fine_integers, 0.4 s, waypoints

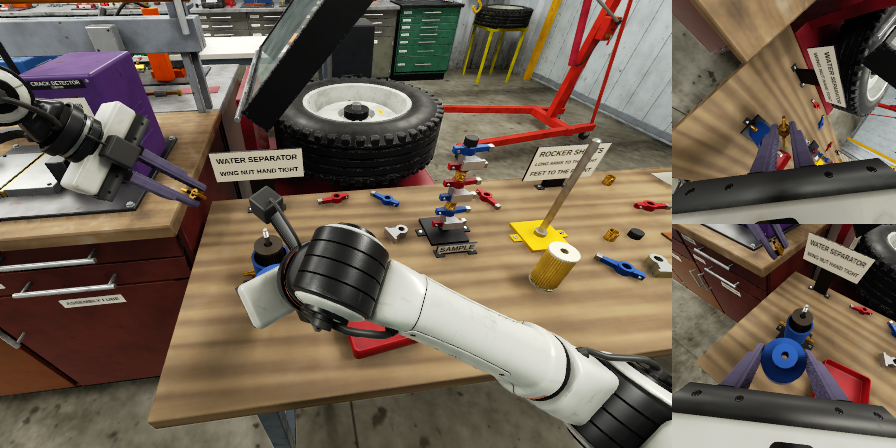R 405 188 150, 42 50 -75, 77 -64 0, 72. L 507 382 213, 51 -33 -80, 83 -5 55, 20. Base. Head 15 41. Camera 151 22 527, 72 20 -66, 26 -96 0
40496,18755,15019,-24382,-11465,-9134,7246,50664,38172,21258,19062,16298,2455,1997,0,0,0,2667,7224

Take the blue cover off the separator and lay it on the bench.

40366,18674,5951,-23779,-12266,-8870,6246,50656,38176,21287,19074,16324,2465,0,-20,0,1,2648,7211
